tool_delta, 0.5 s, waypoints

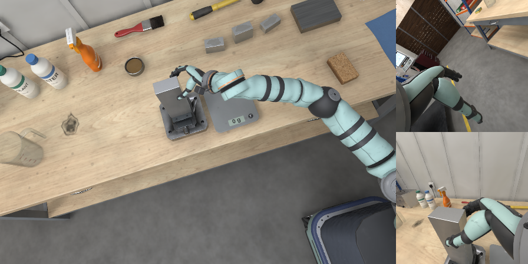R -185 834 401, -78 59 -22, -27 0 96, 60, tips 13 2 105, 18 76 106, 3 73 106. L 138 866 -210, 0 100 0, 96 0 27, 81, tips 13 10 103, 18 -89 104, 3 -90 105. Camera 1105, -14 95 29, 99 14 0

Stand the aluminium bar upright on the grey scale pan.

R501500531500500500488t500505500i500494500m500491500 L500500500
